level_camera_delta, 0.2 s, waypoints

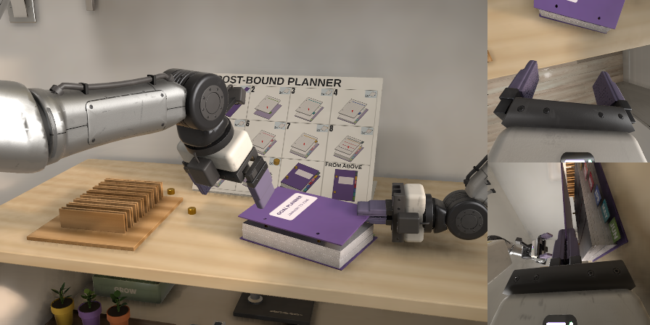R 215 362 864, -97 5 22, 7 99 10, 2. L -17 258 716, 30 85 44, 82 0 -57, 94. Base. Camera 1184, 0 29 96, 100 1 0

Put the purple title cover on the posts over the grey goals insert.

R501503501500500500498 L500500500 B500500500
